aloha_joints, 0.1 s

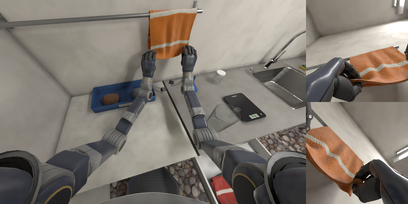R joints 7 42 -14 49 8 51 2, 737 -185 587, 97 9 24, -24 -2 97, 2, tips 15 43 121, 20 59 124, 4 60 123, -13 60 121, -28 61 109. L joints -13 39 -16 52 20 52 -16, 692 -9 582, 95 -22 24, 23 -6 -97, 1, tips 16 -41 121, 20 -56 124, 4 -57 123, -12 -57 122, -28 -59 109. Torso joints 651. Base. Head 0 52. Camera 110 -1 883, 61 0 -79, 0 -100 0
[-0.222, 0.689, -0.284, 0.901, 0.355, 0.907, -0.278, 0.01, 0.016, -0.041, 0.121, 0.020, -0.056, 0.124, 0.004, -0.057, 0.123, -0.012, -0.057, 0.122, -0.028, -0.059, 0.109, 0.121, 0.728, -0.246, 0.851, 0.139, 0.896, 0.030, 0.02, 0.015, 0.043, 0.121, 0.020, 0.059, 0.124, 0.004, 0.060, 0.123, -0.013, 0.060, 0.121, -0.028, 0.061, 0.109, 0.651, 0.000, 0.000, 0.000, 0.001, 0.906]

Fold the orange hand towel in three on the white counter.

[-0.219, 0.684, -0.285, 0.911, 0.354, 0.893, -0.281, 0.00, 0.018, -0.060, 0.113, 0.020, -0.044, 0.119, 0.004, -0.052, 0.122, -0.012, -0.055, 0.122, -0.028, -0.057, 0.109, 0.121, 0.722, -0.246, 0.861, 0.139, 0.883, 0.029, 0.00, 0.018, 0.062, 0.112, 0.020, 0.047, 0.119, 0.004, 0.056, 0.123, -0.013, 0.058, 0.121, -0.028, 0.060, 0.109, 0.651, 0.000, 0.000, 0.000, 0.001, 0.906]
